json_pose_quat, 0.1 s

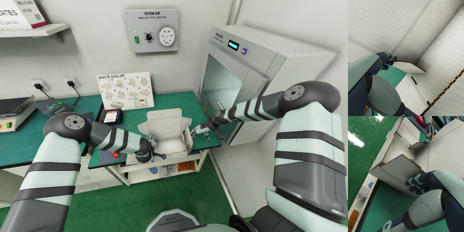R 487 -234 908, -3 -10 -99, 34 93 -10, 81, tips 16 -10 104, 18 88 104, 4 87 106, -10 90 102. L 494 53 849, 8 -1 -100, -99 7 -8, 81, tips 13 31 89, 17 -110 90, 3 -112 91, -10 -111 88. Base. Camera 132 -15 1492, 69 -12 -71, -17 -99 0
{"right": {"position": [0.487, -0.234, 0.908], "rotation": [0.008, -0.173, -0.984, 0.050], "gripper": 0.081, "thumb": [0.016, -0.010, 0.104], "index": [0.018, 0.088, 0.104], "middle": [0.004, 0.087, 0.106], "ring": [-0.010, 0.090, 0.102]}, "left": {"position": [0.494, 0.053, 0.849], "rotation": [0.029, -0.682, 0.731, -0.031], "gripper": 0.081, "thumb": [0.013, 0.031, 0.089], "index": [0.017, -0.110, 0.090], "middle": [0.003, -0.112, 0.091], "ring": [-0.010, -0.111, 0.088]}, "base": [0.000, 0.000, 0.000]}

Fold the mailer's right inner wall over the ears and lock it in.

{"right": {"position": [0.490, -0.227, 0.910], "rotation": [0.004, -0.169, -0.985, 0.033], "gripper": 0.065, "thumb": [0.013, 0.002, 0.105], "index": [0.018, 0.076, 0.105], "middle": [0.004, 0.080, 0.106], "ring": [-0.010, 0.080, 0.102]}, "left": {"position": [0.493, 0.054, 0.842], "rotation": [0.016, -0.683, 0.730, -0.017], "thumb": [0.013, 0.030, 0.089], "middle": [0.002, -0.102, 0.097], "ring": [-0.010, -0.111, 0.087]}}
